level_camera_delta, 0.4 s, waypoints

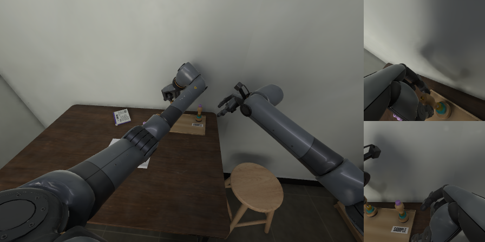R 180 410 541, -61 78 14, 32 8 94, 31, tips 17 13 124, 26 79 125, 6 44 75, -13 40 67. L -49 448 658, 1 100 0, 80 0 -60, 9, tips 16 -28 123, 25 -63 125, 6 -45 63, -14 -43 56. Base. Head 21 41. Camera 553, 0 66 75, 100 0 0

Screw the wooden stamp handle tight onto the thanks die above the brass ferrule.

R500500500500500500501t500500500i500500500m500500500r500500499 L501502502500500500491t507469488i497530486m500500500r500500500 B500500500 E501500
